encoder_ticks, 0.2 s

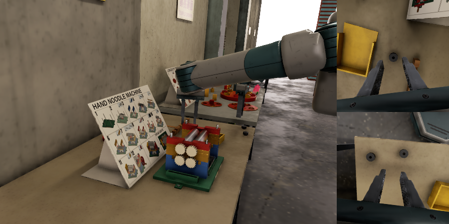R joints 94 58 -115 117 -98 70 49, 510 -332 100, 0 1 -100, -20 98 1, 36. L joints 72 2 -81 68 -109 91 5, 660 -65 82, -1 1 -100, 86 51 0, 46. Torso joints 762. Base. Camera 8 1020 483, 56 -78 -27, -80 -59 5
3115,2711,745,3384,927,2844,2603,36,2873,2074,1122,2817,805,3081,2102,46,762,0,0,2048

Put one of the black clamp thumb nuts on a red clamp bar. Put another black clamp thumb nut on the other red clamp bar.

3100,2789,739,3350,921,2833,2505,36,2870,2070,1124,2814,799,3072,2122,46,762,0,0,2048
